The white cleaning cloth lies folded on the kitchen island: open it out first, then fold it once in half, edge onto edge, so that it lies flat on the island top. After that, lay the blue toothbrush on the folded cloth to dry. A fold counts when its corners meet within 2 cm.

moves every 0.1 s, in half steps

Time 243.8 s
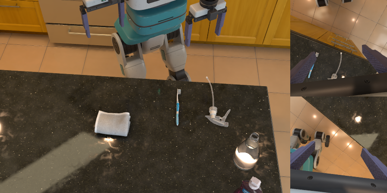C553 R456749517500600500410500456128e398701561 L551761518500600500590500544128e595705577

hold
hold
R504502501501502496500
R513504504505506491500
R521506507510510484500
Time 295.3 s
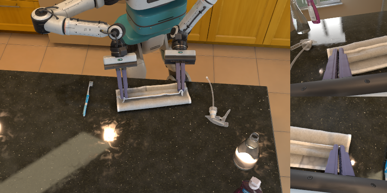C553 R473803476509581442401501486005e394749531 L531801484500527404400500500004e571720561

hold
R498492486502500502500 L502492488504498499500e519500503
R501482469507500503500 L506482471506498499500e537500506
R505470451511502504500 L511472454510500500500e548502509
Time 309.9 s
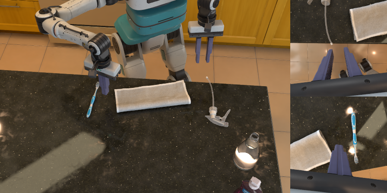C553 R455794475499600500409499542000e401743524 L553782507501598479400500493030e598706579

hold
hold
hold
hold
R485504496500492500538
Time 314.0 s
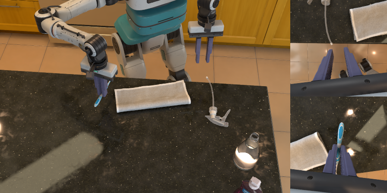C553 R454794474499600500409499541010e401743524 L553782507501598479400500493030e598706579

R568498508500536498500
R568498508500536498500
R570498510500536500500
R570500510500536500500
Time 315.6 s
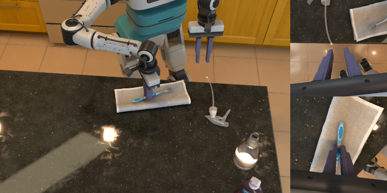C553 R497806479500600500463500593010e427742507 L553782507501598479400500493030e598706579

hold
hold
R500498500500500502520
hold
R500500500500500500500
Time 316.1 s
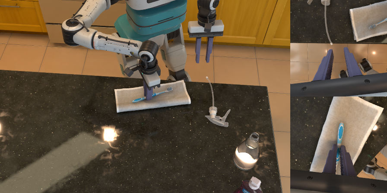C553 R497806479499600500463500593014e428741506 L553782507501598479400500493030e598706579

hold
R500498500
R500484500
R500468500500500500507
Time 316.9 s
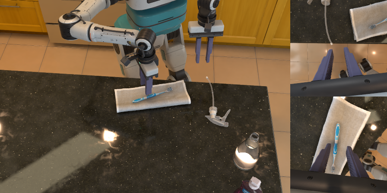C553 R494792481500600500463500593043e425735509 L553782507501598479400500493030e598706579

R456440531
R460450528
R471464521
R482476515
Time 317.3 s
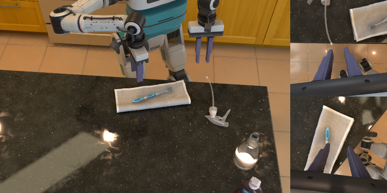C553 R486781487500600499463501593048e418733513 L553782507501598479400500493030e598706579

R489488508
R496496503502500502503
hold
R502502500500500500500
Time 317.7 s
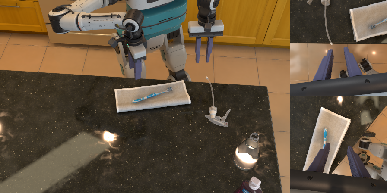C553 R485779488500600500463500593051e417733513 L553782507501598479400500493030e598706579

R500500500
hold
R500500500
hold
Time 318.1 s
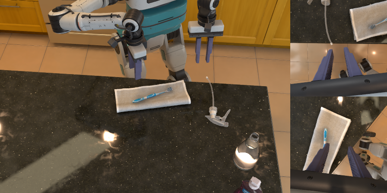C553 R485779488500600500463500593051e417733513 L553782507501598479400500493030e598706579

hold
hold
hold
hold
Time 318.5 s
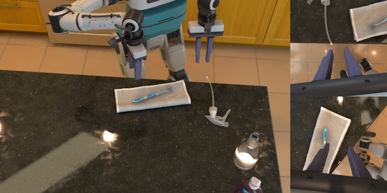C553 R485779488500600500463500593051e417733513 L553782507501598479400500493030e598706579

hold
hold
hold
hold
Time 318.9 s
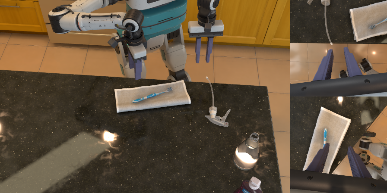C553 R485779488500600500463500593051e417733513 L553782507501598479400500493030e598706579

done
